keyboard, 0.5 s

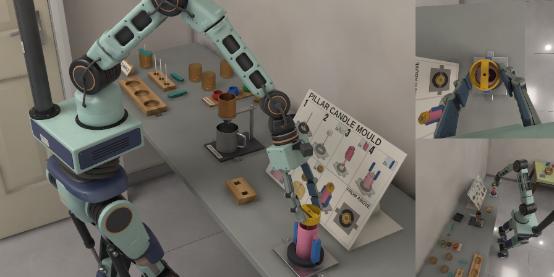R 231 914 1133, 30 90 -32, -72 0 -69, 57. Base. Camera 1078, -1 53 85, 100 2 0

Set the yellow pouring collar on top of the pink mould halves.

> f13 x6
